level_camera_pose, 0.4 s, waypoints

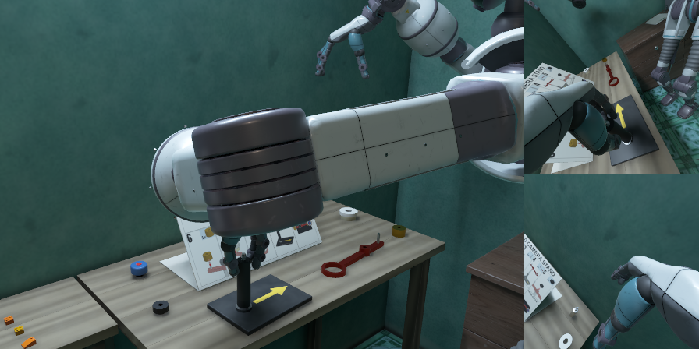R 244 159 1511, 0 100 0, -86 0 51, 119, tips 21 -14 152, 34 130 154, 9 130 155. L -35 501 940, 0 100 -2, -66 -1 -76, 34, tips 21 -31 153, 34 -84 155, 9 -85 154. Camera 627, 0 31 95, 100 -1 0
R561540628500600500414500551119t500500500i500500500m500500500 L491625485500600498434499424034t500500500i500500500m500500500

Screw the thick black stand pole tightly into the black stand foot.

Rm499500500 L492625485500600500491500400022t500495500i500508500m500508500
